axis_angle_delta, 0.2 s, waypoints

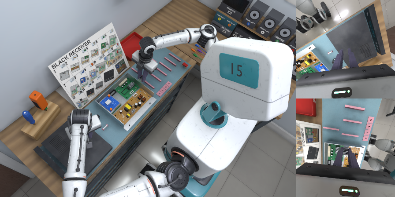R 476 -118 128, -1 0 -100, -100 -4 1, 19. L 429 313 145, 8 -2 -100, 31 95 0, 20. Base. Camera 108 455 1109, 23 -44 -87, -75 -65 14

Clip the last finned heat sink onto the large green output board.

right position: 3.6 7.7 -3.4; rotation: 0.55 -0.83 0.05 0.9; gripper: 0.0
left position: 0.0 0.0 -0.1; rotation: -0.11 0.08 -0.99 0.9
base: 0.0 0.1 0.0
